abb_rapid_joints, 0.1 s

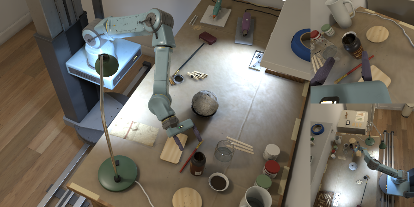R joints 0 59 -46 95 150 38 44, 691 -365 110, 75 -51 -41, -56 -83 0, 72. Torso joints 426. Base. Camera 908 -967 1100, -31 57 -76, 89 46 -2
MoveAbsJ [0.5,58.6,-46.0,94.8,150.5,37.9,44.1], vmax, fine, tool0;
g_MoveTo 71.5;
Set_torso [425.6];
Set_base [0.0,0.0,0.0];

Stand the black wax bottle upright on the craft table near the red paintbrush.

MoveAbsJ [-1.5,53.9,-47.0,99.5,148.9,37.8,43.4], vmax, fine, tool0;
Set_base [0.0,0.1,0.0];
